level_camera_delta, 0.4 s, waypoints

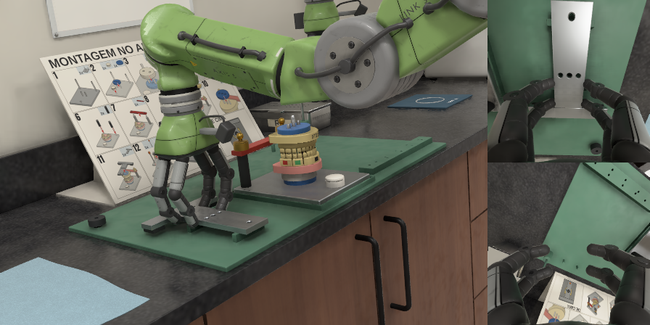R 146 181 1297, 0 100 0, -20 0 -98, 51, tips 19 -34 133, 18 33 133, -18 34 133, -18 -33 133. L -106 297 900, 0 100 0, -66 0 -75, 41, tips 18 28 146, 18 -28 146, -18 -29 146, -18 28 146. Base. Camera 327, -3 25 97, 99 13 0

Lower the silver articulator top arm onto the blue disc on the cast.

R500500500500499500501t500500500i500500499m500500500r500501499 L502478502500500500485t500488497i500518495m500516496r500483495 B500500500
